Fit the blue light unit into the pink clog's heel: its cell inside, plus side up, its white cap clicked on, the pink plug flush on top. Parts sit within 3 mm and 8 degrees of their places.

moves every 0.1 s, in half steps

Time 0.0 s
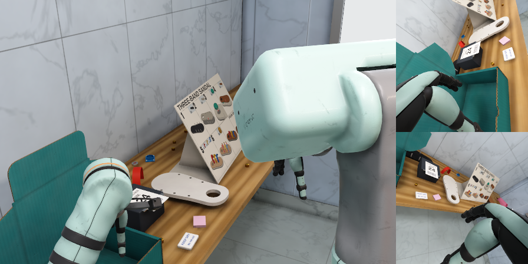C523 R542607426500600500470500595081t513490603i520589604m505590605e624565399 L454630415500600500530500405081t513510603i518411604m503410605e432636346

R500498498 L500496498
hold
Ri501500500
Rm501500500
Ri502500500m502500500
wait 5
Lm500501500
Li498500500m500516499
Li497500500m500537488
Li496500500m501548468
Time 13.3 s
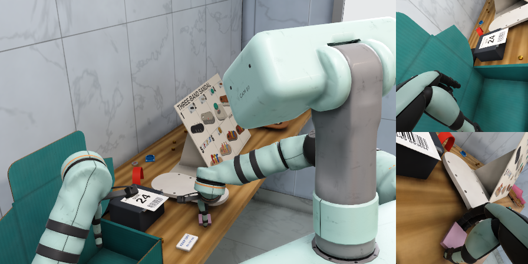C523 R498672489500600500495500600042t513511605i520565605m506565605e564597443 L439630421500600500547500412061t513511603i513411604m505463563e431636349

Rt500510499i499495500m500494499
hold
hold
R502486498 L504482506500504500500e488480508
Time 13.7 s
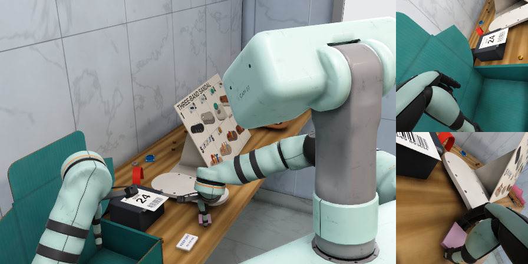C523 R498672489500600500495500600041t513511604i520565606m506565606e564597443 L439630421500600500547500412061t513511603i513411604m505463563e431636349

R502472498 L508466514500506500500e476460516
R500454498500498500500 L512450522500506500500e476446526
R500436500500494500500 L514438530500506500500e478432534
R498414502500490500500 L514428536502506500500e488428542
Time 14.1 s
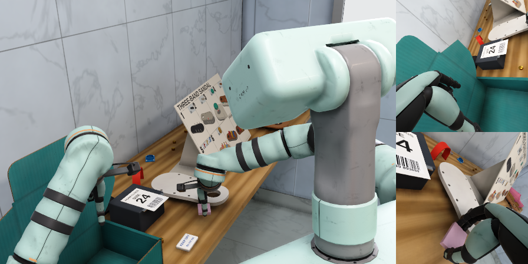C523 R497661489500600500492500600041t513511604i520565606m506564606e566591444 L441619427500600500543500410061t513511603i513411604m505463563e425624354

R496398502500488500500 L514422538502506500500e504436548
R494392504500488500500 L516420538500506500500e514440552
R494394504500488500500 L518422538500506500500e512432544
R494404502500488500500 L514430536502506500500e508432532
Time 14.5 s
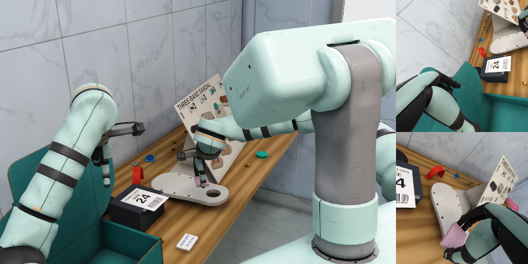C523 R496639490500600500483500599041t513511604i520565606m506564606e570578444 L444603437500600499539499408061t513511603i513411604m505463563e426608364

R496416502500490500500 L512438528502506500500
R496438500500490500500 L510454520502506500500
R498460500500490500500 L506468514502506500500
R500478500 L504482506
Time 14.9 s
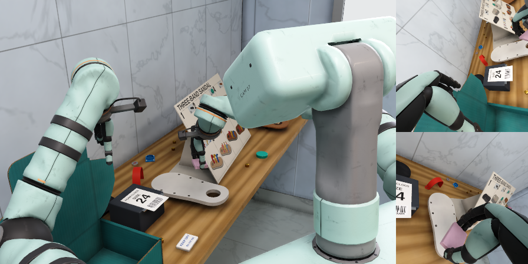C523 R495627491500600500476500597041t513511604i520565606m506564606e571571443 L445594441500600500534500406061t513511603i513411604m505463563e429599369

hold
hold
hold
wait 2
L502494496
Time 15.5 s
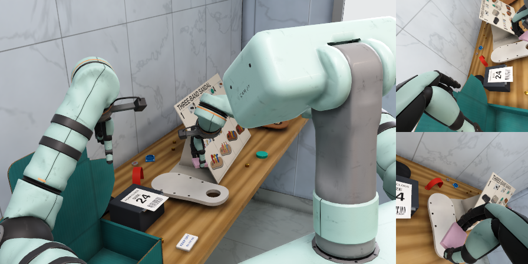C523 R495627491500600500476500597041t513511604i520565606m506564606e571571443 L446594441500600500534500406061t513511603i513411604m505463563e429599369

hold
R500496498 L502494496
hold
hold
hold
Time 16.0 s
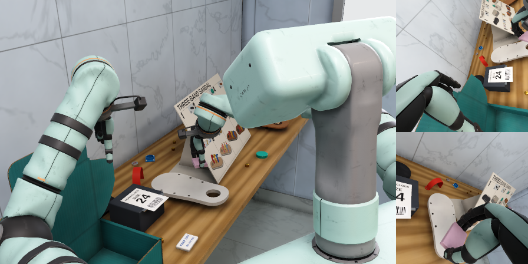C523 R495627491500600500476500597041t513511604i520565606m506564606e571571443 L446594441500600500534500406061t513511603i513411604m505463563e429598369

B503496500
B509489499
B516480497
B523472496
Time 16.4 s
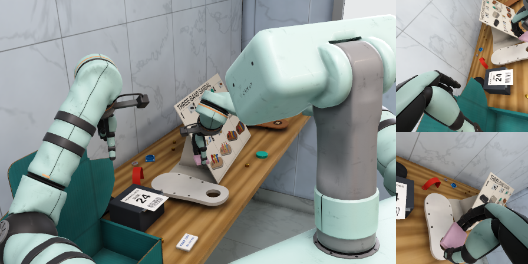C523 R497626495500600501476499597041t513511604i520565606m506564606e574571448 L448593445500600501534501406061t513511603i513411604m505463563e431598375

B529464496
B534458495
B537454494
B539451494
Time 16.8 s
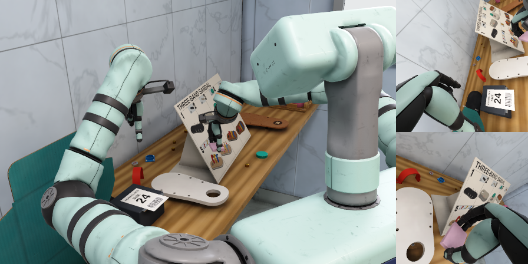C523 R508627515500600500477500597041t513511604i520565606m506564606e585571469 L458594466500600500533500406061t513511603i513411604m505463563e441598398

B540449494
B540449494
B539451494
B537454494
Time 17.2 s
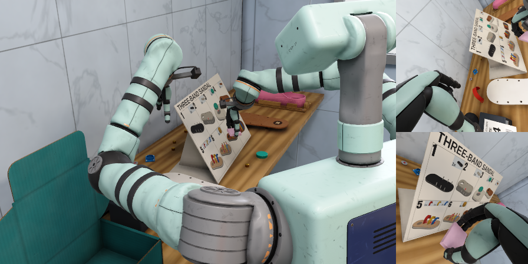C523 R525627545500600500479500598041t513511604i520565606m506564606e599571494 L474594497500600500531500405061t513511603i513411604m505463563e454598426

B534458494
B529464495
B523472497
B517480498
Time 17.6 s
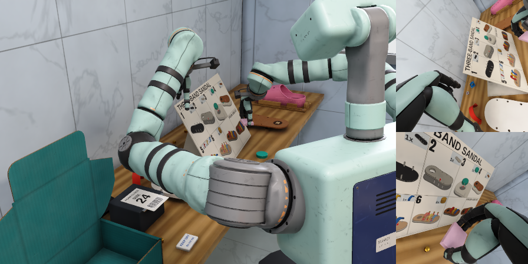C523 R536627565500600500481500598041t513511604i520565606m506564606e609571512 L485594518500600500530500404061t513511603i513411604m505463563e463598446

B510488498
Rt501510499i500496499m499493498 L496496490 B505495499
B508495500
B518490500
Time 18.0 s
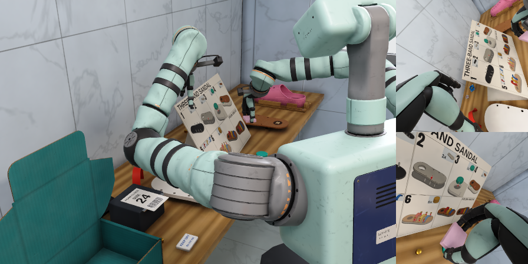C523 R538626568500600501481499598041t513511605i520565605m505564605e612571517 L486593521500600501529501404061t513511603i513411604m505463563e465598451

B530483500
B539478500
B547474500
B552471499
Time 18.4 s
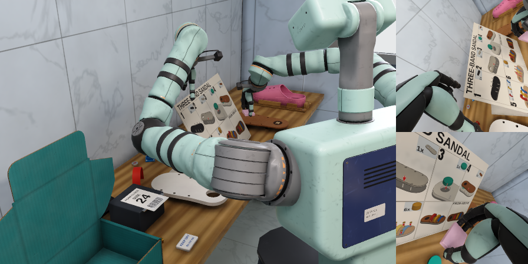C523 R539627588500600500481500598041t513511605i520565605m505564605e612572536 L488594541500600500529500404061t513511603i513411604m505463563e467599471

B553470499
B551471499
B547473500
B541477500
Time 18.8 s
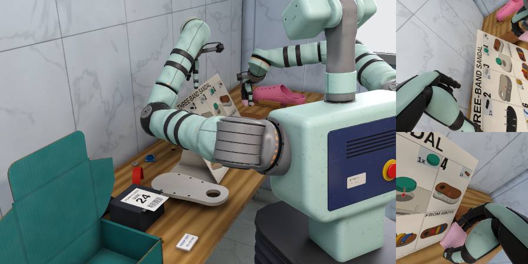C523 R542627614500600500481500598041t513511605i520565605m505564605e616571562 L490594568500600500529500404061t513511603i513411604m505463563e469598496

B532482499
B522488499
Rt499510499m500494499 B510495500
hold
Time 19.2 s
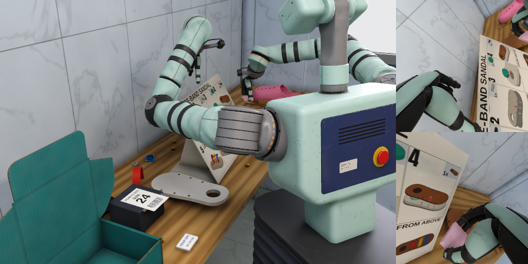C523 R543628627500600500481500598041t513511605i520565605m505564605e617570573 L491594580500600500529500404061t513511603i513411604m505463563e469598508

hold
hold
hold
hold
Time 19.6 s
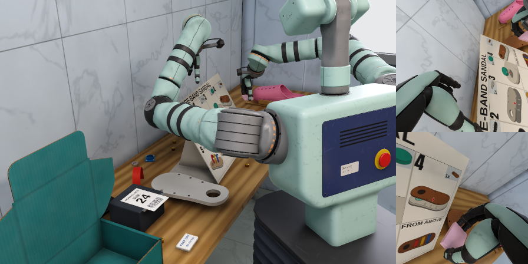C523 R543626625500600500481500598041t512511604i520565605m505564605e616571573 L491593578500600500529500404061t513511603i513411604m505463563e470598508

hold
hold
hold
hold
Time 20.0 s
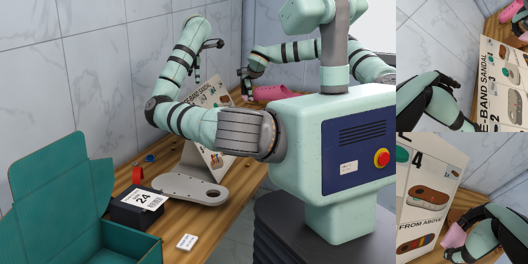C523 R543627625500600500481500598041t512511604i520565605m505564605e616571573 L491594579500600500529500404061t513511603i513411604m505463563e469598508

L486504500500504500500t500498500i500502500
L468512504500510500500t500493501i500507501
L450526504500512500500t500490499i499511496
L436536504500510500500t500488494i500514489
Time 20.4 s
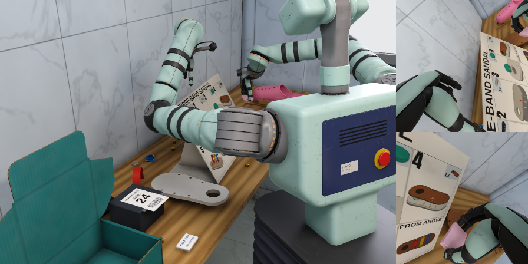C523 R543627625500600500481500598041t512511604i520565605m505564605e616571573 L484597580500600500523500403051t513504604i513419604m505463563e468602506

L428548502500508500500t500486487i500513487
L426556500500508500500t500489488i501510491
L428562498500508502500t500491492i500503496
L430566498502506502500t500498497i500503499
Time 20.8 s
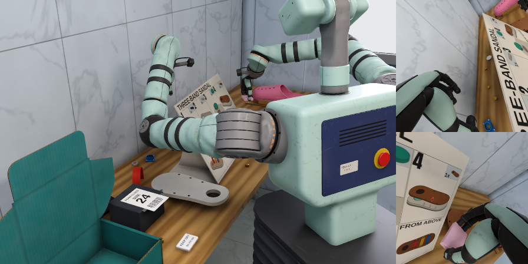C523 R543627625500600500481500598041t512511604i520565605m505564605e616571573 L468610580500600499517499401029t513490592i513433592m505463563e465611501

L434568496502506500500t500497499e496542476
L436570494500506500500t500496499i500504499m500500499
L440574494500506502500t500498500i500501500
L442576492500506502500t500499500
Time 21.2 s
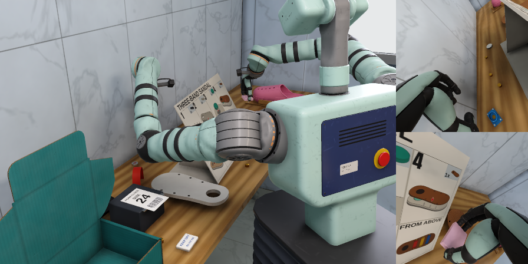C523 R543627625500600500481500598041t512511604i520565605m505564605e616571573 L453626580501600500512500401024t513486591i513436591m505463562e464619495

L446578490500506502500
L450580490500506502500
L452580490502506500500
L456580490502506500500
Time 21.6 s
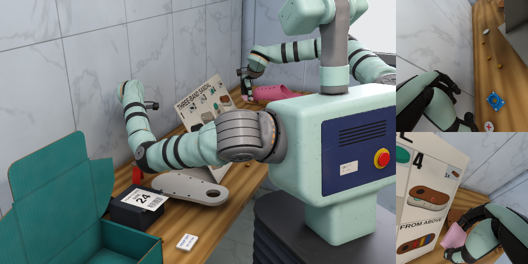C523 R543627625500600500481500598041t512511604i520565605m505564605e616571573 L441645578501600500507500400024t513486591i513435592m505463562e463625490

L464576490500506502500
L474566492500506502500
L484552494500506500500
L492534496500506500500
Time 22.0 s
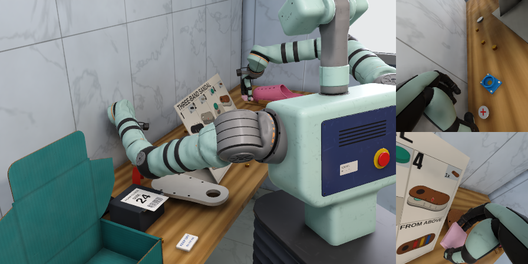C523 R543627625500600500481500598041t512511604i520565605m505564605e616571573 L435659577500600500503500400024t513486591i513435592m505463562e464628489

L498514496
L502502498
hold
hold
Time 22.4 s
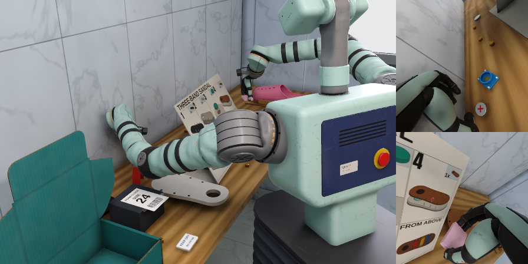C523 R543627625500600500481500598041t512511604i520565605m505564605e616571573 L434663577500600500501500400024t513486591i513435592m505463562e465628489

hold
hold
L504494498
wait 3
L504512498
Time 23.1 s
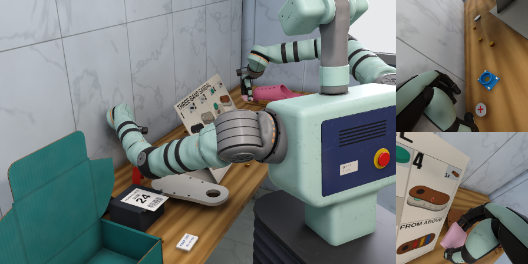C523 R543627625500600500481500598041t512511605i520565605m505564605e616571573 L434663577500600500501500400024t513486591i513435592m505463562e465628489

L506530498
L506540500
L504542498
L504536498502500502500
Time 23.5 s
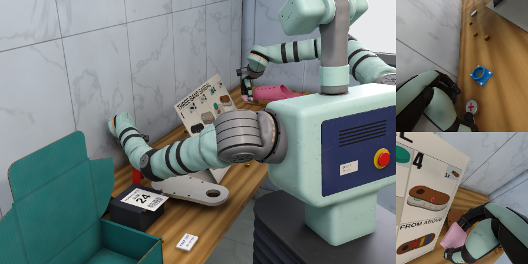C523 R543627625500600500481500598041t512511604i520565605m505564605e616571573 L435671577500600500501500400024t513486591i513435592m505463562e467630489

L504528498
L502516496
L502508496
L502502498
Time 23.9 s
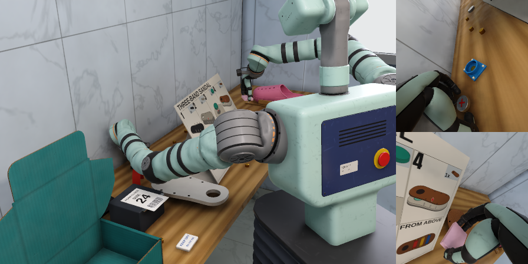C523 R543627625500600500481500598041t512511604i520565605m505564605e616571573 L435676577500600500501500400024t513486591i513435591m505463562e468632489

hold
Rt501510499m500493498
hold
Lt500498500i500503500
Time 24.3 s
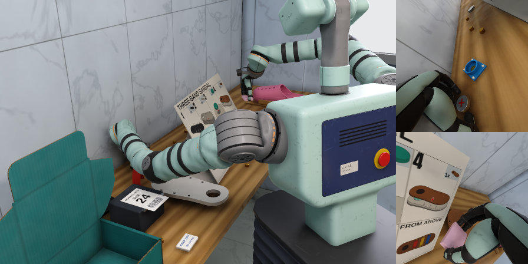C523 R543627625500600500481500598041t513511605i520565605m505564605e616571573 L435676577500600501501501400025t513486591i513435591m505463562e468631490

L504496498t501496500i501504500
L504494498
Li500501500
Lt500493498i501508497m501500499
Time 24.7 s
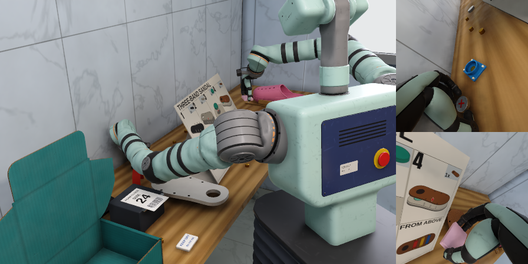C523 R543627625500600500481500598041t513511605i520565605m505564605e616571573 L435676577500600500501500400019t514483591i514439591m505463562e468632489

Lt501484495i503516493m501500497
Lt500501500i500500501m500500501
Lt500504501
Lt500503501i499499502m500500502
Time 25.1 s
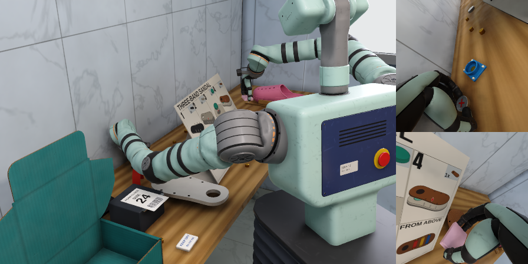C523 R543627625500600500481500598041t513511605i520565605m505564605e616571573 L435676577500600500501500400014t514480590i515442591m505463562e468632489

Lt500499500i500504500m500500498
hold
Lt500496500i500503500m500500501
Li500502500m500500502
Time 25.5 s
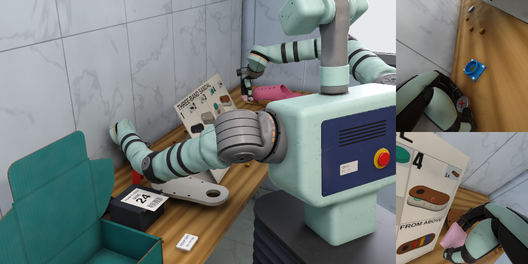C523 R543627625500600500481500598041t513511605i520565605m505564605e616571573 L435676577500600500501500400012t514479590i515445591m505463561e468632489

Lt500498500m500500501
Li500502499m500500498
Lt500498499i500504499m500500497
Lt501497499i501504499
Lm500500497
hold
Lt500498499i500503499m500500498
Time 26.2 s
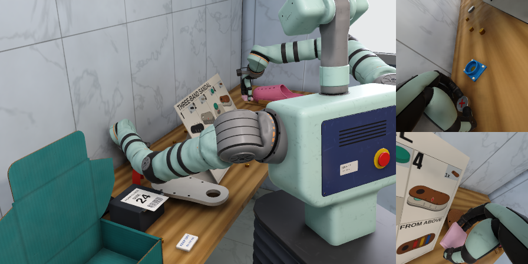C523 R543627625500600500481500598041t513511605i520565605m505564605e616571573 L435676577500600500501500400011t515478591i515445592m505463558e468631489

hold
L502490498
L502482498
L504468498500502500500
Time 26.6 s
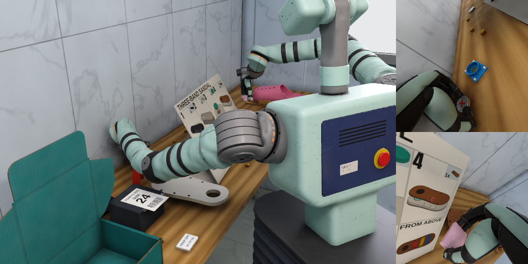C523 R543627625500600500481500598041t513511605i520565605m505564605e616571573 L435675578500600501501501400011t515478591i514445592m505463557e467631489

L508454500500506500500
L522442510500510500500
L538434522500512500500
L548442532498514500500
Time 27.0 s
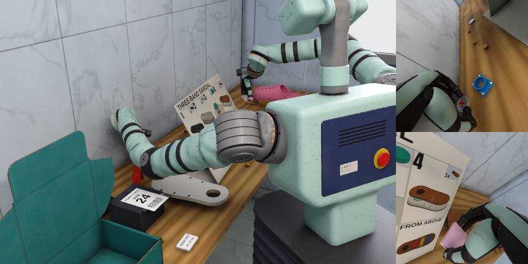C523 R543627625500600500481500598041t513511605i520565605m505564605e616571573 L439663580500600501494501400011t515478591i514445592m505463557e467628491

L550462540500516500500
L540484534500516500500
L524506520500514500500
L514512508500510500500
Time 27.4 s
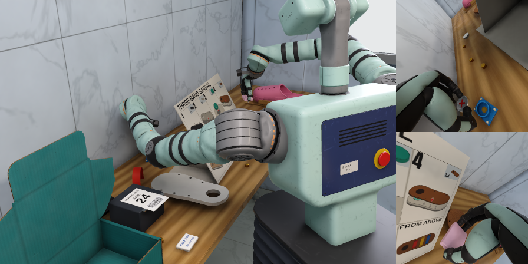C523 R543627625500600500481500598041t513511605i520565605m505564605e616571573 L447660588500600500483500401011t515478591i514445592m505463557e470624498

hold
L502498496
hold
hold
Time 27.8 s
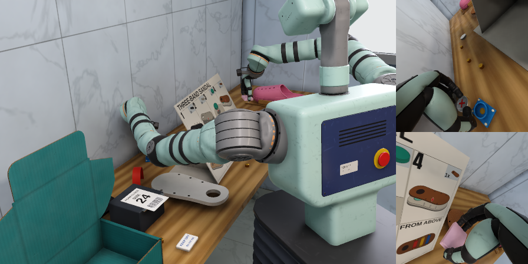C523 R543627625500600500481500598041t513511605i520565605m505564605e616571573 L447661588500600500481500402011t515478591i514445592m505463557e470624499

Rt499510499m500494498 L502496498
L502500498
L504514498
L504530498
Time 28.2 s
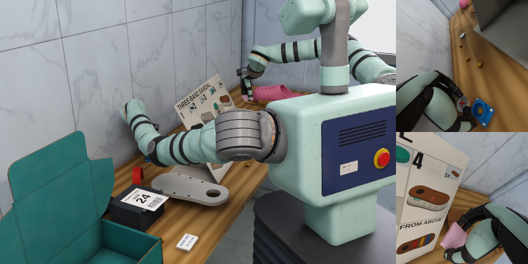C523 R543627625500600500481500598041t512511604i520564605m506564605e616571573 L448664588500600500481500402011t515478591i514445592m505463557e471624499

L504536498
L502532496
L502522496
L502514496
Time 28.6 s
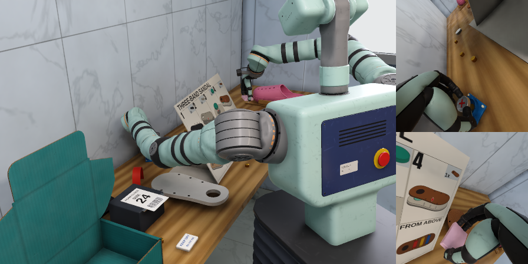C523 R543627625500600500481500598041t512511604i520564605m506564605e616571573 L448671588500600500481500402011t515478591i514445592m505463557e472625499

hold
hold
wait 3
L504496496
hold
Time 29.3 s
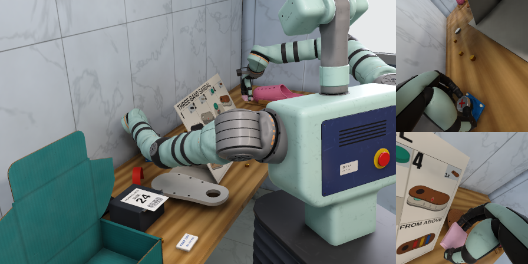C523 R543627625500600500481500598041t512511604i520564605m506564605e616571573 L448672588500600500481500402011t515478591i514445592m505463557e473626499

hold
Rt501510499i499496500 L502496496
hold
hold
hold
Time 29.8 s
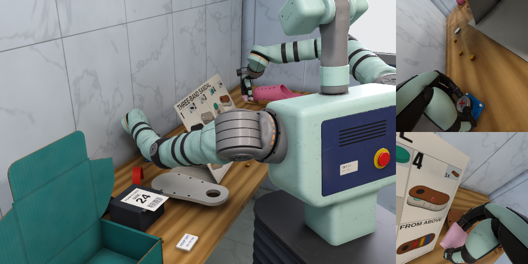C523 R543627625500600500481500598041t513511605i519565605m506564605e616571573 L448672588500600500481500402011t515478591i514445592m505463557e472626499

hold
L504498496
L504500496
L502500498
L502500498
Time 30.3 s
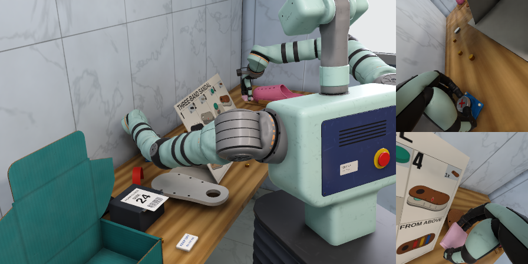C523 R543627625500600500481500598041t513511605i519565605m506564605e616571573 L448673588500600500481500402011t515478591i514445592m505463557e473626500

L502500496
L502500496
hold
L504498496
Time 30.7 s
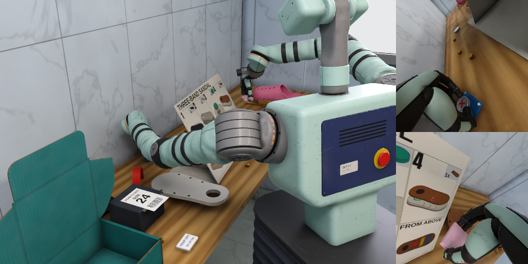C523 R543627625500600500481500598041t513511605i519565605m506564605e616571573 L448673588500600500481500402011t515478591i514445592m505463557e473626500

hold
hold
hold
L502496496t499499499i500502499
L502494496t500499500i500500501
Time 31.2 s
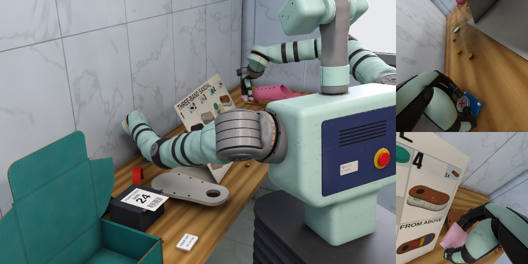C523 R543627625500600500481500598041t513511605i519565605m506564605e616571573 L448673588500600500481500402011t514478591i514445592m505463557e473626500

Lt500501500i500499500
L502494498t500502500i500498500
Lt500503500i500498499
L504492496t500504500i500497500
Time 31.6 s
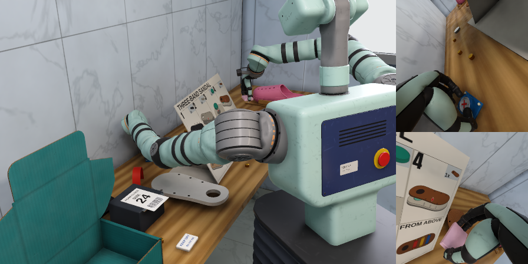C523 R543627625500600500481500598041t513511605i519565605m506564605e616571573 L448673588500600500481500402014t514480591i514443592m505463557e473626500

L504482496t499506501i499493500m500500502
L502472496t499505500m500500504
L502456498m500500504
L502444496t500501499m500500503
